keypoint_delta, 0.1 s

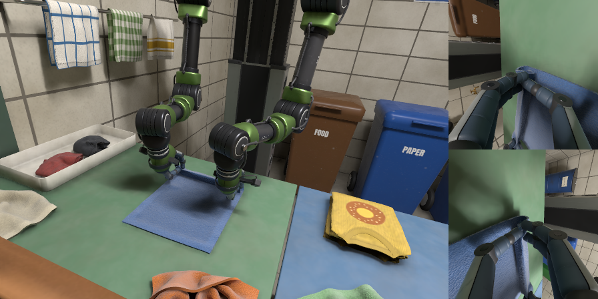R -121 432 750, 28 64 71, 23 -77 60, 0, tips 0 -9 146, 12 6 147, -12 6 148. L 76 434 667, 28 64 71, -24 77 -60, 0, tips 0 7 144, 12 0 145, -12 -7 148. Base. Camera 1273, 4 43 90, 100 -8 0

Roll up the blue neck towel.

R496501491498507493498508494t500512494i500489495m500489495 L496501491498507493498508494t500493497i500503498m500511495 B500500500
